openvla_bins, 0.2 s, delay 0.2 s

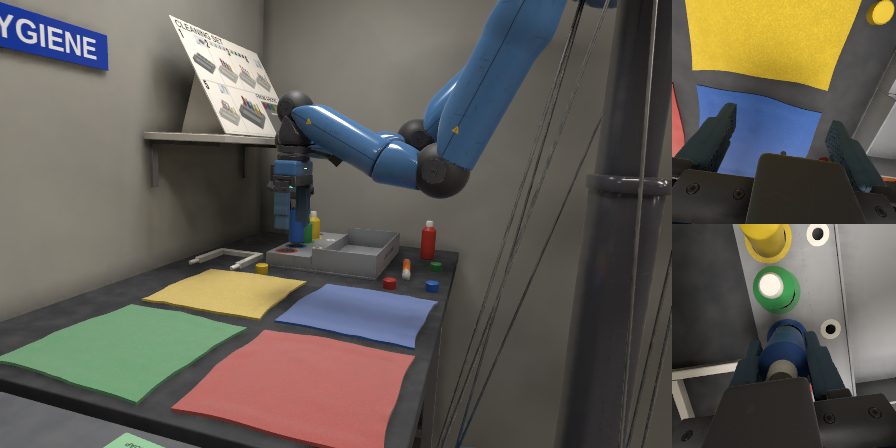R -107 -11 1244, 5 90 44, 95 9 -30, 43. L -91 -9 941, -5 98 17, 31 -15 94, 94. Base. Camera 312, 4 -99 -17

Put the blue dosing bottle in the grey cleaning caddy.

128 135 129 128 128 128 100 128 128 128 128 128 128 255 128 128 128
